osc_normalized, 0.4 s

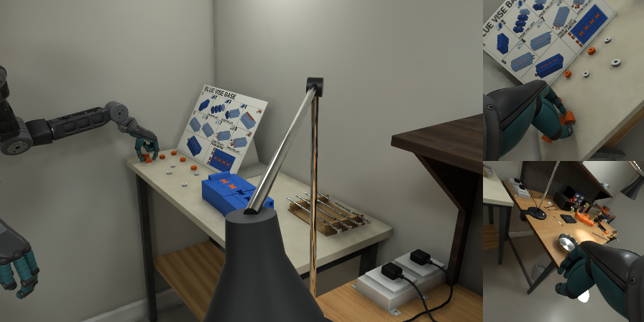R 487 -88 126, 1 3 -100, 100 -5 1, 18, tips 15 30 124, 23 63 126, 6 63 126, -10 41 66. L 135 815 18, -8 8 -99, -68 -73 0, 17, tips 15 -25 124, 15 -69 125, 7 -44 74, -10 -40 66. Base. Camera 1098 -532 595, -36 87 -34, 92 39 0

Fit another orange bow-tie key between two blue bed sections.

[0.000, 0.000, 0.000, 0.000, 0.000, 0.000, 0.64, 0.000, 0.000, 0.000, 0.000, 0.000, 0.000, 0.000, 0.000, 0.000, 0.000, 0.000, 0.000, 0.000, 0.000, 0.000, 0.000, 0.000, 0.000, 0.91, 0.000, -0.036, 0.000, 0.007, 0.049, 0.001, 0.000, 0.000, 0.000, 0.000, 0.000, 0.000, 0.000, 0.000, 0.000]
